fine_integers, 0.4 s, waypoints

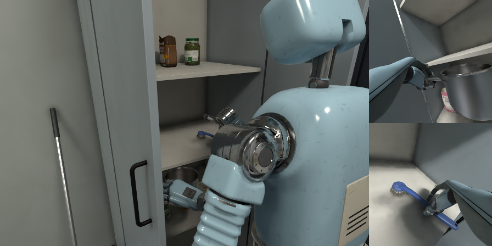R 609 -172 906, 22 21 -95, 58 -81 -4, 7, tips 19 69 129, 25 119 127, 5 67 95, -11 120 123, -27 130 106. L 417 184 828, 58 -4 -82, -67 -60 -44, 0, tips 17 -85 123, 24 -97 126, 6 -93 126, -11 -94 122, -27 -113 107. Camera -234 456 1373, 84 -42 -34, -45 -89 -2
60894,-17217,90568,-28410,-8945,-4163,733,1915,6912,12905,2486,11892,12743,526,6698,9534,-1134,11980,12254,-2749,12981,10630,41658,18431,82829,-24842,12582,-8150,0,1701,-8528,12339,2396,-9668,12639,649,-9277,12575,-1105,-9375,12230,-2699,-11332,10653

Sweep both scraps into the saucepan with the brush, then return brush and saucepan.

59773,-16160,93742,-28911,-9586,-4692,1163,1801,6432,12909,2559,11898,12727,528,6703,9535,-1130,11998,12255,-2736,12984,10628,41633,18426,82975,-24844,12549,-8296,35,1770,-9208,12025,2330,-9117,12423,625,-9128,12541,-1107,-9455,12241,-2711,-11303,10667
